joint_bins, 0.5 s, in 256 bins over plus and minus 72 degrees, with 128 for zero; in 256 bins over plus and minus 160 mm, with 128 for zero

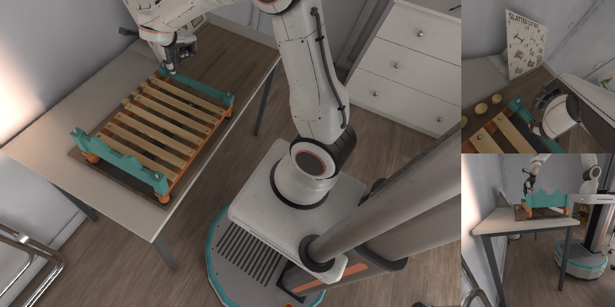R joints 5 27 105 -69 51 90, 659 -174 935, 1 -4 -100, 36 -93 5, 33, tips 21 39 177, 34 94 178, 9 94 178, -14 57 94, -30 56 84. Torso joints 541. Base. Camera 81 421 1617, 24 -48 -84, -83 -55 8

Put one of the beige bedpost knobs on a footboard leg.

132 141 103 152 110 83 62 128 128 128 128 128 128 128 128 128 128 128 128 128 128 128 128 128 128 128
